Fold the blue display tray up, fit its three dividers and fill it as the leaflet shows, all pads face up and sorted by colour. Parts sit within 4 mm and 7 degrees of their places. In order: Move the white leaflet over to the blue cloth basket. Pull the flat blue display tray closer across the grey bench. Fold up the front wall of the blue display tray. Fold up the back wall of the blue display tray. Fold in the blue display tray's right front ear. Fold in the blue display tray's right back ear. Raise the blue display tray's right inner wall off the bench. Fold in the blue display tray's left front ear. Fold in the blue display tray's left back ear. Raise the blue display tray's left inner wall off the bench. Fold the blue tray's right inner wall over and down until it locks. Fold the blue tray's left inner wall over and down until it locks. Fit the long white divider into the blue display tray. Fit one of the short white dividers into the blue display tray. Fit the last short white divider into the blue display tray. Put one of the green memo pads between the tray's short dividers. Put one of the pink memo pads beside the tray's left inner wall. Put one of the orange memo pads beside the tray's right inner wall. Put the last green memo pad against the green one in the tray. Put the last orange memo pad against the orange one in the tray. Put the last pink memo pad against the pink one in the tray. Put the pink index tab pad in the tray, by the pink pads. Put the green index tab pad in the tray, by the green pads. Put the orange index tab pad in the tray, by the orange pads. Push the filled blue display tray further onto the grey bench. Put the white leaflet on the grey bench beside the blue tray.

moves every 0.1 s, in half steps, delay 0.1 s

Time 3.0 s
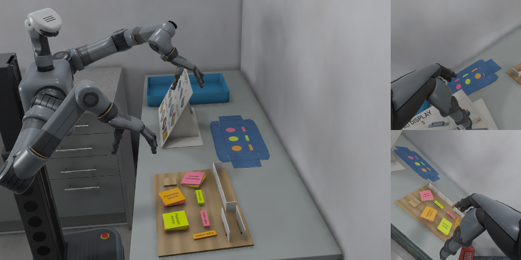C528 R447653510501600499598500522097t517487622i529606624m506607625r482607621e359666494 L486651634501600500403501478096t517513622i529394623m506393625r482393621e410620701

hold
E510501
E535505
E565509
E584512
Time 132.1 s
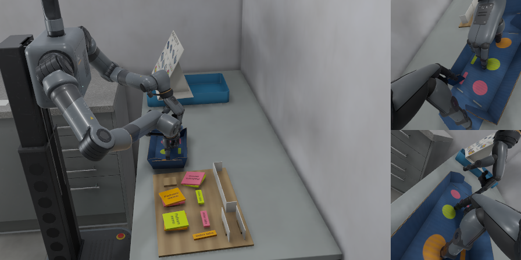C528 R465722616500600502505498600066t517489621i528597626m506544575r487540567e417654521 L466707657477597510411475538065t517513622i528406626m506456575r487460567e387664719

Ri500495501 L502456506i501490498
L502470506i501491498
Ri500496501
Ri500497500 Li500498499
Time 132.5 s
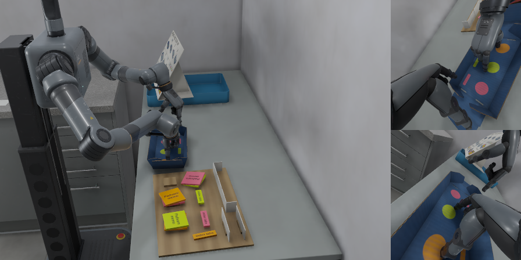C528 R465722616500600502505498600066t517489621i528598626m506544575r487540567e417654521 L465700657477597510411475538070t517513622i529396624m506456575r487460567e388662721

hold
Ri500498500
Li500499500
hold
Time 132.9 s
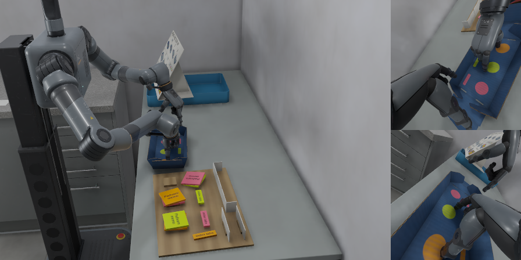C528 R465722616500600502505498600066t517489621i528598625m506544575r487540567e417654521 L465700657477597510411475538071t517513622i529395624m506456575r487460567e388662721

Rt498503501i500497501 L510504502
Ri500496501 L512506504
hold
hold
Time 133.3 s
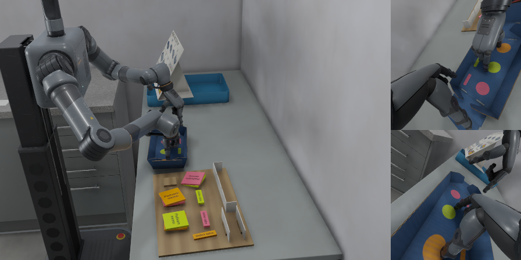C528 R465722616500600503505497600066t517488622i528597626m506544575r487540567e417654521 L466700658477597510411475538071t517513622i529395624m506456575r487460567e389662720

hold
Rt498504501 L498506512494516494500t500499501i500502501
Rt498503500 L493512524486534488500t500493502i499507502
Rt498503500 L491514532484540486500t500489501i499511501
L491512532484542486500t500487501i499512501
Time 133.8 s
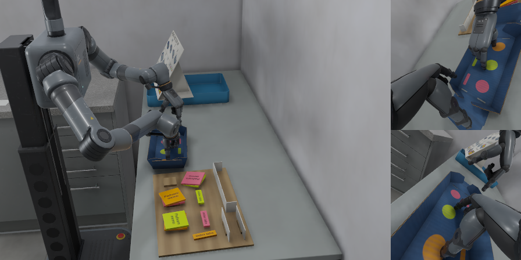C528 R465722616500600502505498600066t517489622i528598626m506544575r487540567e417654521 L465702661484599507417483553065t517509623i529399625m506456575r487460567e381659726

Rt498504501 L491512530484542486500t500487496i499510497
L493512530484540488500t500488490i499510491
L493514532486540488500t500492490i499510487
L491516534486542486500i500504493
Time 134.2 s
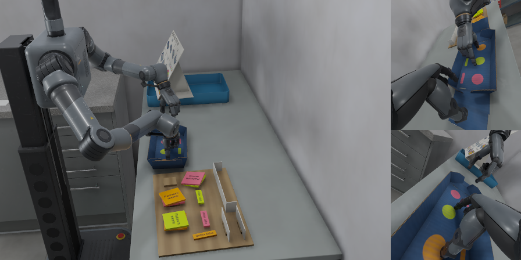C528 R465722616500600503505497600066t517489622i528598626m506544575r487540567e417654521 L462703667496600499437498578039t517491618i527416620m506456575r487460567e374651734

L491520534484542486500t500498496i500501497
Ri500496501 L493526534486538488500t500496499i500503500m500500499r500500499
Rt498503500 L497534532488530490500t500498497i500502497m500500501r500500501
L499544528492522494500t500497500i500503499m500500499r500500499
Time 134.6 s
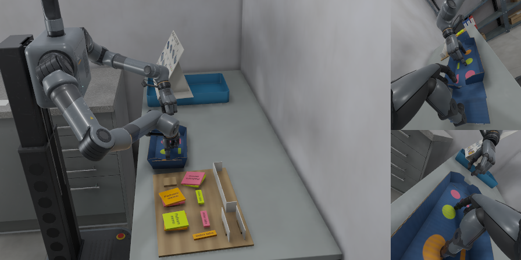C528 R465722616500600503505497600066t517489622i528598626m506544575r487540567e417654521 L460708674505599488463512592033t517487612i527420614m506456574r487460566e371648736

L501548522496512498500t500501498i500499498m500500501r500500501
Rt498504501 L503548518
L504546516
L504542514
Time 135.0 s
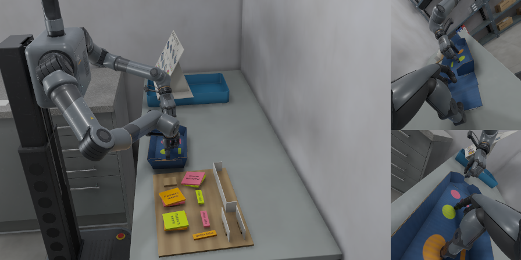C528 R465722616500600503505497600066t517489622i528598626m506544575r487540567e417654521 L459718679506599485471516594032t517487610i527420612m506456575r487460567e371651734

Ri500497500 L504532508
Rt498504500 L504522502
Ri500498500 L506516500
Ri500497501 L506514500
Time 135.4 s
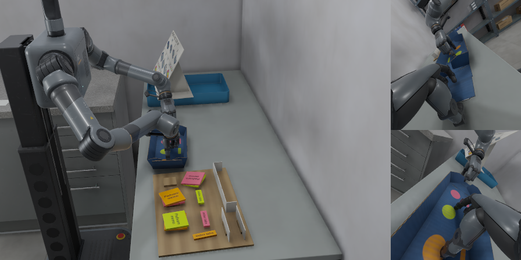C528 R465722616500600502505498600066t517489622i528598625m506544575r487540567e417654521 L459723680505599485471516594033t517488610i527420612m506456575r487460567e372653733

Rt498504501
Ri499495501
hold
Lt499500501
Ri499495501
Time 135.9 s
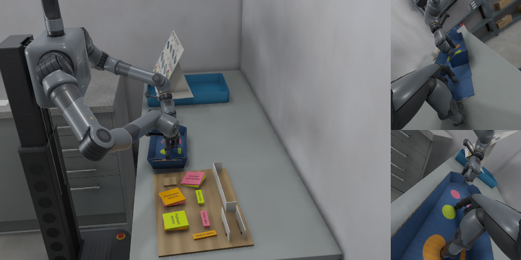C528 R465722616500600503505497600066t517489622i528598625m506544575r487540567e417654521 L459724680505599486471515594032t517487610i527420612m506456575r487460567e372653733

Lt499500502
Ri499494501 Lt499501502
Rt498503500
Ri499493501
Ri499493502
Ri499492502
hold
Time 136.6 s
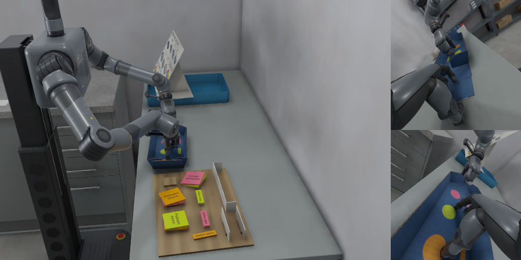C528 R465722616500600503505497600066t517489621i528598626m506544575r487540567e417654521 L459724680505599486471515594033t517487610i527420612m506456575r487460567e372653733

hold
Ri499493501
Rt499504501
hold
Ri500494501
hold
Lt499502501
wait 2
Rt499503500
hold
Ri499493501
hold
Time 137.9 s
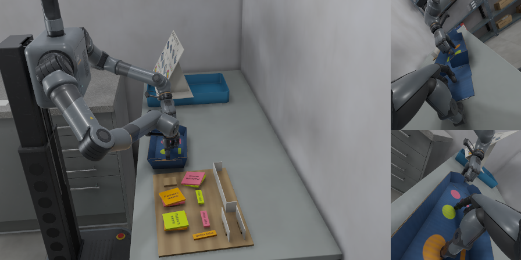C528 R465722616500600503505497600066t517489621i528598625m506544575r487540567e417654521 L459724680505599486471515594033t517487610i527420612m506456575r487460567e372653733

hold
Lt498502501
hold
Ri499492502 L504508498
L506508494
L506508490t499501501
L506508488
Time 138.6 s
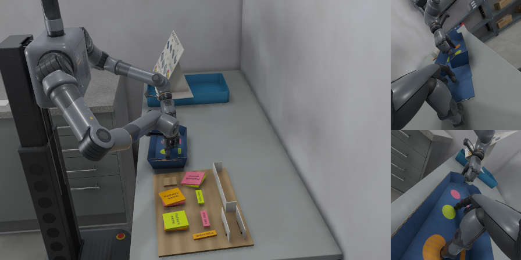C528 R465722616500600503505497600066t517488621i528597626m506544575r487540567e417654521 L459724679505599486471515594034t516489610i527420612m506456575r487460567e372653732

Ri499493501 L504508488t500500501
Ri499494501 L504508490
L504508492
Ri500495501 L504508494t501500501
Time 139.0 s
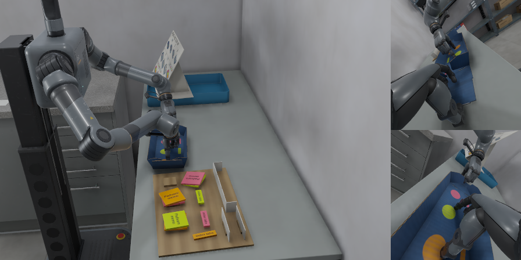C528 R465722616500600503505497600066t517488621i528597626m506544575r487540567e417654521 L459724678506599486471515594034t516488611i527420612m506456575r487460567e372654732

hold
Lt501499500
hold
Ri500496501 Lt502498500
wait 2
Ri500497500 Lt502498500
L502504494
Ri500498500 L502502492
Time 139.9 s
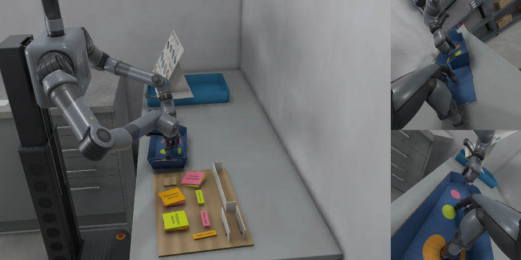C528 R465722616500600503505497600066t517488621i528598625m506544575r487540567e417654521 L459724678506599486471515594034t516489611i527420612m506456575r487460567e372654732

L504500494
Ri500497501 L502498494t503497499
L502494494
Ri500496501 L504492492t503496499
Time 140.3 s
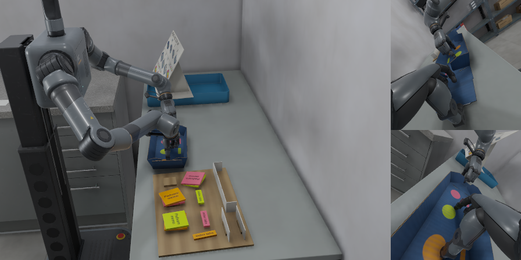C528 R465722616500600503505497600066t517489621i528598626m506544575r487540567e417654520 L459723678506599486471515594034t517489611i527420612m506456575r487460567e372653733

L504490492
L502484492
L502478490t503496498
L502472488
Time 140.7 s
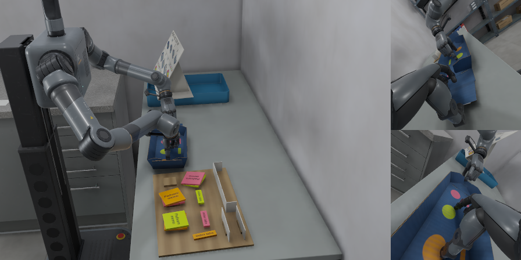C528 R465722616500600503505497600066t517488621i528598626m506544575r487540567e417654520 L459719677506599486471515594034t517488611i527420612m506456575r487460567e372652733

L504466484t502496498
L503464480
L505464476
L505466472t501499500
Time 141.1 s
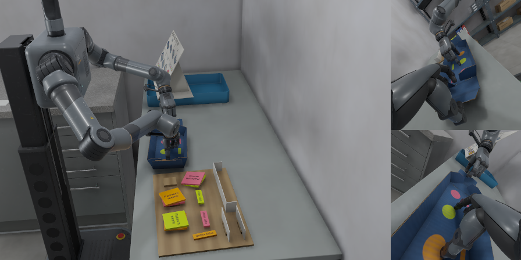C528 R465722616500600503505497600066t517488621i528598626m506544575r487540567e417654521 L459711673506599485471516594031t518486609i527420612m506456575r487460567e372650735

L505468470
L505472468t501500501
L507476468t500500501
L507480464
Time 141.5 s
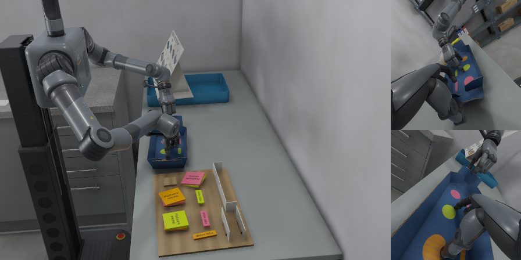C528 R465722616500600503505498600066t517489621i528598626m506544575r487540567e417654521 L460704666505599485471516594032t518487610i527420612m506456575r487460567e374649735

Rt498504501 L507484462
L507488462t500499501
L507492460
L507498460t500500501
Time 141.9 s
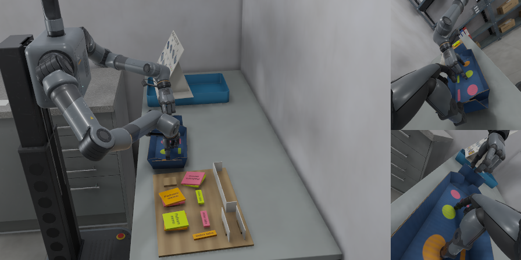C528 R465722616500600503505497600066t517489622i528598626m506544575r487540567e417654521 L460700658505599485471516594032t518487610i527420612m506456575r487460567e377651733

L507500460
L507504460t499500500
L507508460
L507510470
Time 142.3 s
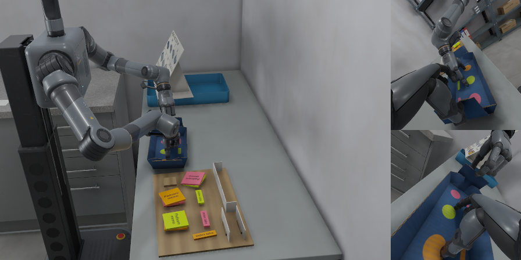C528 R465722616500600502505498600066t517489622i528598626m506544575r487540567e417654521 L460700649505599485471516594033t517487611i527420612m506456575r487460567e381655730

L506508486
Lt500500499
Ri499495501
hold
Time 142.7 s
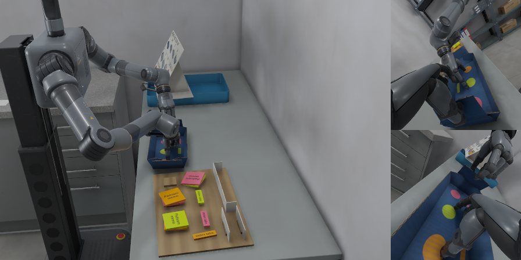C528 R465722616500600502505498600066t517489622i528598626m506544575r487540567e417654521 L460701647505599485471516594033t517487610i527420612m506456575r487460567e381656729

L506502500
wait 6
Lt501500501
hold
Ri499494501
hold
hold
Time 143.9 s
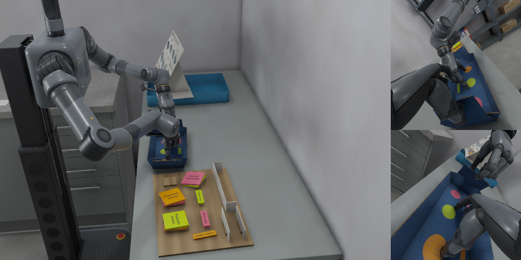C528 R465722616500600502505498600066t517489622i528598625m506544575r487540567e417654521 L460701647506599485471516594033t518487610i527420612m506456575r487460567e381656729

hold
hold
Lt500499499
hold
Ri499493501
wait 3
Ri499492502
hold
hold
Lt499500500
Ri499493501
Lt499500501
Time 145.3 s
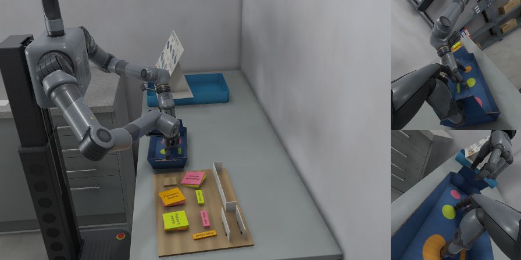C528 R465722616500600503505497600066t517489622i528597626m506544575r487540567e417654521 L460701647506599485471516594033t517487610i527420612m506456575r487460567e381656729

Ri499494501
hold
Lt501500500
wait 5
Ri499494501
hold
Lt500499499
hold
hold
hold
L504490500
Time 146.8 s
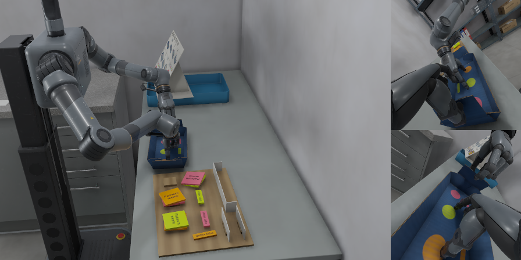C528 R465722616500600503505497600066t517489622i528598626m506544575r487540567e417654521 L460701647506599485471516594033t517487610i527420612m506456575r487460567e381656729

L506476500
L508470500500492502500t501500500
L510472498502480504500
L512486496504466508500
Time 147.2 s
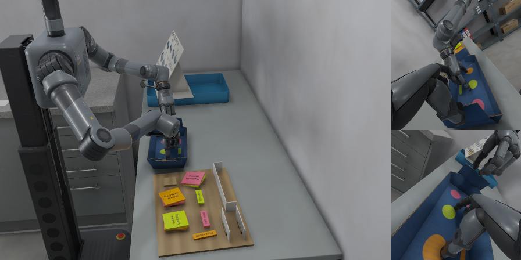C528 R465722616500600503505497600066t517489622i528598626m506544575r487540567e417654521 L460695647506599486466515593032t517487610i527420612m506456575r487460567e381655730

L514502494506454510500t499500500
L516508492506448508500
L518506489506446508500
L518508489506446508500
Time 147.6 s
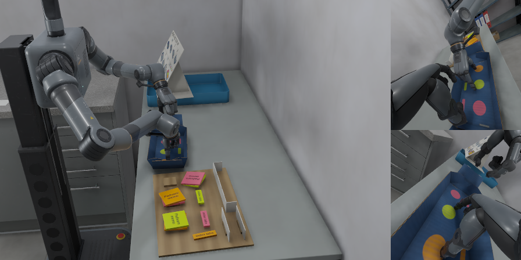C528 R465722616500600503505497600066t517489622i528598626m506544575r487540567e417654521 L462695645503600491436509576032t517487610i527420612m506456575r487460567e379661725

L518510491506446508500
L518510493506446510500
L518508491508448510500
L518508491508448510500
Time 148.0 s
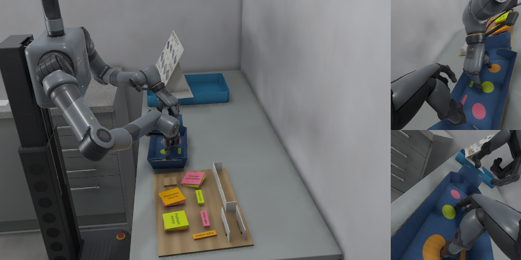C528 R465722616500600503505497600066t517489622i528598626m506544575r487540567e417654521 L465696644499600496410501544032t517487610i527420612m506456575r487460567e380670714

L516510492508446510500
L516510492508446510500
L518508491506452508500
L512506494504470506500
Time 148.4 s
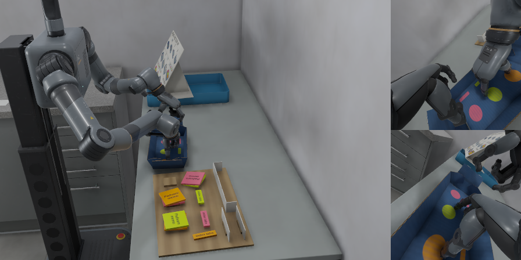C528 R465722616500600503505497600066t517489622i528598626m506544575r487540567e417654521 L467697642493600499400493505032t517487610i527420612m506456575r487460567e384675702

Ri499493501
hold
hold
Lt500501501i500498501
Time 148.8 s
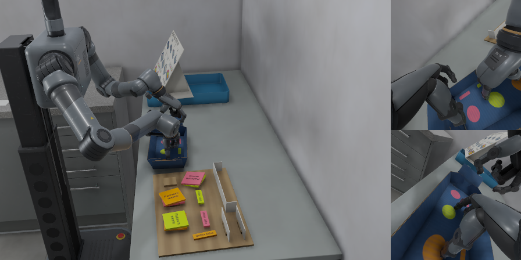C528 R465722616500600503505497600066t517489622i528598625m506544575r487540567e417654521 L467697641492600499400492496032t517487610i527420612m506456575r487460567e385676700

Lt500509507i501488503m500497508r500500504
L506502502500500500500t499523510i503471502m500476532r500492525
Ri499492501 Lt500537504i504461497m500438538r497457546
Lt501539492i503466493m500425524r493420534
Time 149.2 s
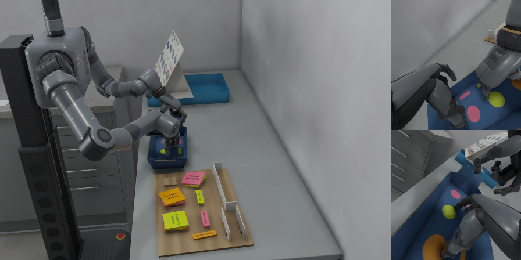C528 R465722616500600503505497600066t517489622i528598625m506544575r487540567e417654521 L468697641492600500400492496063t516502619i529399615m506445598r487458583e385676700

L506504500t501527487i502481493m500435500r493419510
Ri499492502 Li501490495
hold
Lt500502498r499495496
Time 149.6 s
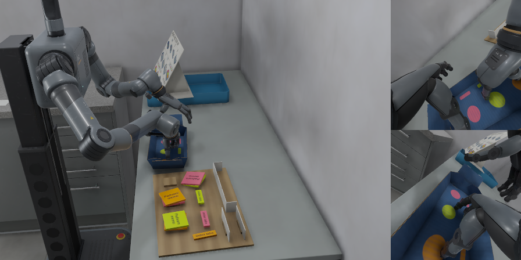C528 R465722616500600503505497600066t517489622i528598625m506544575r487540567e417654521 L468697641492600500400492496096t517536608i532371607m506370609r480372606e385676700

hold
hold
Ri499493501
L508518502500500502500
L512546502500500506500t500501499
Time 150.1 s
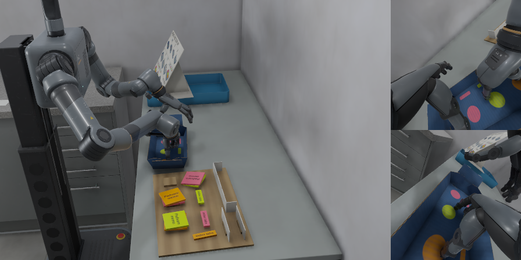C528 R465722616500600503505497600066t517489622i528597626m506544575r487540567e417654521 L468697641492600500400492496096t517536607i532370606m506369608r480370604e385676700

L512562500500500508500
L510560500500500508500
L506550500
L498536500
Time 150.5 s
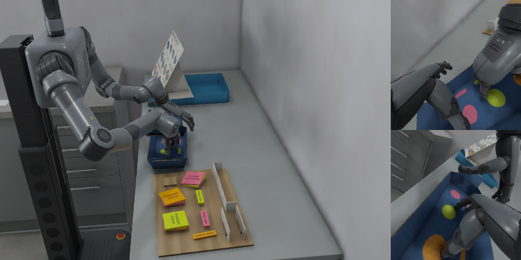C528 R465722616500600503505497600066t517489622i528598626m506544575r487540567e417654521 L469709641487599500401487496096t517537606i532370606m506369608r480370604e384677699

L490522500
L482510501
Rt499503500 L480502501500500498500
L478498501500500492500
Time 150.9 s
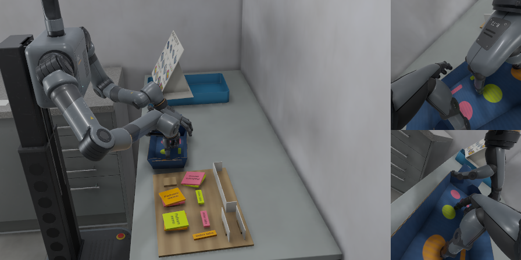C528 R465722616500600503505497600066t517489622i528598626m506544575r487540567e417654521 L465713641487599500401487496096t517537606i532370606m506369608r480370604e380677700

Rt499504501 L480498501499500482500
Rt499504501 L480500501501500472500
L484504498501500470500
L496508498501500474500
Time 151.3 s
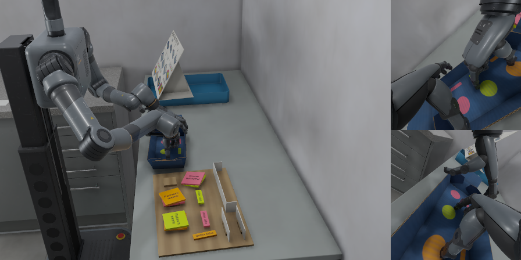C528 R465722616500600503505497600066t517488621i528597626m506544575r487540567e417654521 L460712641504600500400504496096t517537606i532370606m506368608r480370604e369677704

L510510500502500484500
L522508499500500494500
L530506501e520498501
L532506503500500504500
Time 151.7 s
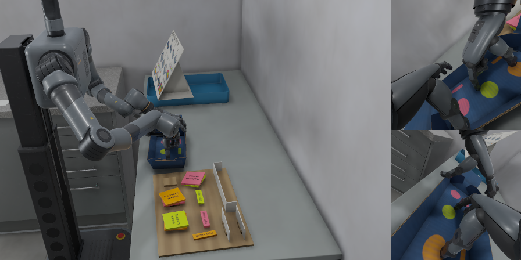C528 R465722616500600503505497600066t517489622i528597626m506544575r487540567e417654521 L462713641514599501401514496096t517537606i532370606m506368608r480370604e369677704

L526514503500500512500
L518524501499500522500
L510524502499500520500
L506516502500500510500
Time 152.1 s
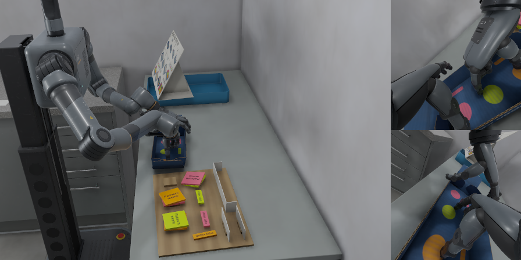C528 R465722616500600503505497600066t517489622i528597626m506544575r487540567e417654521 L466714641503600500400503496096t517537606i532370606m506368608r480370604e375677702

hold
hold
L502510502t500498501i500503502m500503502r500501502
L502512502t500494506i499509507m500508507r501507507
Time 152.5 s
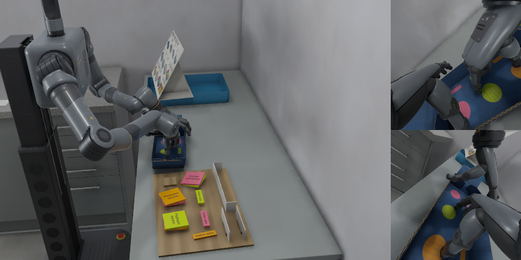C528 R465722616500600503505497600066t517489622i528597626m506544575r487540567e417654521 L466715641500600500400500496096t517537606i532370606m506369608r480370604e376677702

L500512502t500489509i498513510m500513510r501511510
L500512502t500488510i499512509m500513509r501513510
L500512502t500496505i500499500m500499499r501505503
L500512502t500501498i501498497m500496496
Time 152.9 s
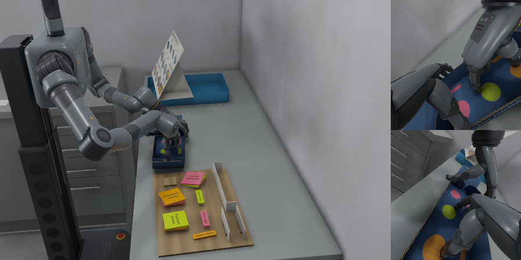C528 R465722616500600503505497600066t517489622i528598626m506544575r487540567e417654521 L465715641500600500400500496096t516532611i531380615m506382618r481381614e375677702

Lt500502497r500499499
Lt500495501i500505502m500504502
Li500506504m500505504
hold
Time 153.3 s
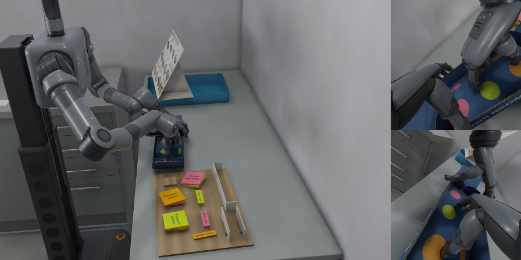C528 R465722616500600503505497600066t517489622i528598626m506544575r487540567e417654521 L464715641500600500400500496096t516534609i531380613m506379615r481380613e374677702

hold
hold
Lr500501500
Li500502501
hold
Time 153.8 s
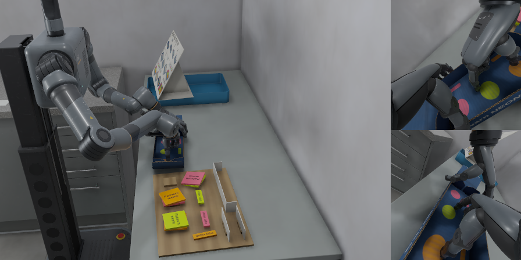C528 R465722616500600503505497600066t517489622i528598626m506544575r487540567e417654521 L464715641500600500400500496096t516532611i531381615m506381617r481382613e374677702

Lr500499500
hold
hold
Lr500501500
Li500501501
hold
Lr500499500
hold
hold
Lr500501500
Lt500494504
hold
Lr500499500
hold
hold
Lr500501500
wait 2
Lr500499500
R504498500498500500500
R502484496
R502464494t500501500 Lr500501500
R498444494t501496500i501510499 Lt500494503
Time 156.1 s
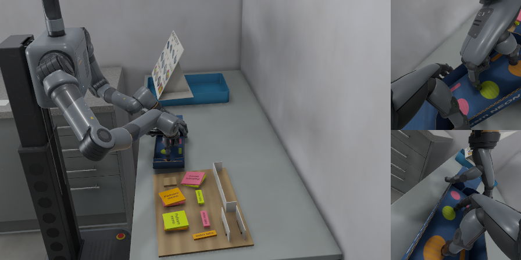C528 R465720615500600502505498600059t516492622i528591627m506544575r487540567e417653519 L465715641500600500400500496096t516532611i531381615m506381617r481381613e375677702

R498430496500502500500i501513498
R500428490500508500500i501512497 Lm500501500r500499500
R501438474502518500500t500499500 Li500502501
R503460452504534498500i500503499 Li500502501
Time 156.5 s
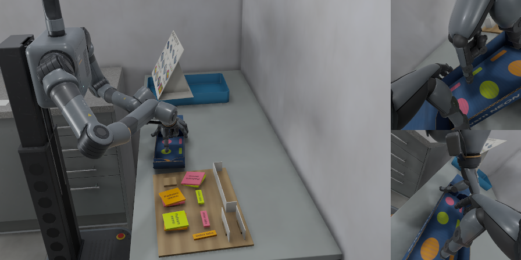C528 R465704613501600502510498600069t517488622i529602625m506544575r487540567e415647513 L465715641500600500400500496096t516531610i531381615m506381617r481381613e375677702

R502478436504548498500 Li500502501r500501500
R500486430504552498500
R500488432504550496500
R502488432504550496500
